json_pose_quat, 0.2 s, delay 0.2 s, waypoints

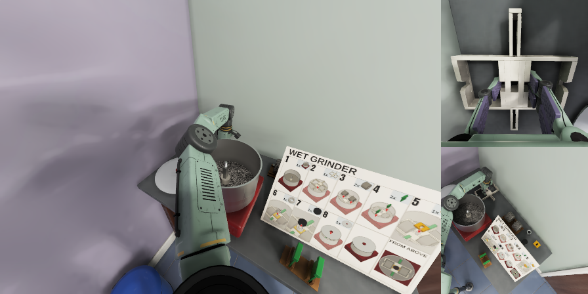R 918 -24 21, -1 0 -100, -87 50 0, 50. Base. Camera 242 1 579, 78 0 -62, 1 -100 0
{"arm": {"position": [0.918, -0.024, 0.021], "rotation": [0.003, 0.500, -0.866, 0.000], "gripper": 0.050}, "base": [0.000, 0.000, 0.000]}

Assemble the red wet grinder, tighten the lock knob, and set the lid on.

{"arm": {"position": [0.911, -0.018, 0.049], "rotation": [0.000, 0.500, -0.866, 0.000], "gripper": 0.040}}
